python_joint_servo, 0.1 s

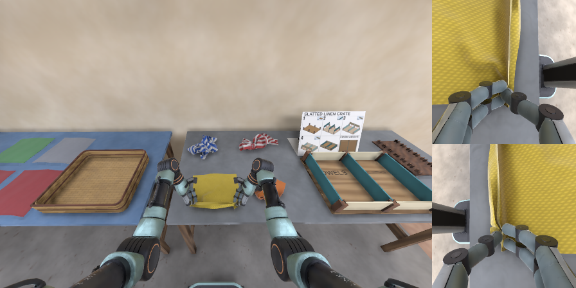R joints 23 -4 74 22 -109 11, 481 -109 38, -24 41 -88, 96 0 -27, 0, tips 0 -10 146, 12 5 147, -12 6 147. L joints 23 -4 74 22 -110 10, 481 114 38, -25 -41 -88, -96 0 27, 0, tips 0 4 142, 12 -4 144, -12 -5 145. Torso joints 752. Base. Head 0 42. Camera 135 0 741, 74 0 -67, 0 -100 0
right.servo_j([0.393, -0.074, 1.291, 0.389, -1.910, 0.188])
right.gripper.move(0.000)
right.move_thumb(0.000, -0.010, 0.146)
right.move_index(0.012, 0.005, 0.147)
right.move_middle(-0.012, 0.006, 0.147)
left.servo_j([0.396, -0.065, 1.286, 0.393, -1.912, 0.178])
left.gripper.move(0.000)
left.move_thumb(0.000, 0.004, 0.142)
left.move_index(0.012, -0.004, 0.144)
left.move_middle(-0.012, -0.005, 0.145)
torso.move(0.752)
base.move(0.000, 0.000, 0.000)
head.move(-0.001, 0.732)

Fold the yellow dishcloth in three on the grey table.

right.servo_j([0.400, -0.070, 1.256, 0.385, -1.887, 0.179])
right.move_thumb(0.000, 0.012, 0.134)
right.move_index(0.012, -0.011, 0.138)
right.move_middle(-0.012, -0.012, 0.138)
left.servo_j([0.404, -0.059, 1.251, 0.393, -1.888, 0.165])
left.move_thumb(0.000, -0.016, 0.129)
left.move_index(0.012, 0.013, 0.135)
left.move_middle(-0.012, 0.012, 0.135)
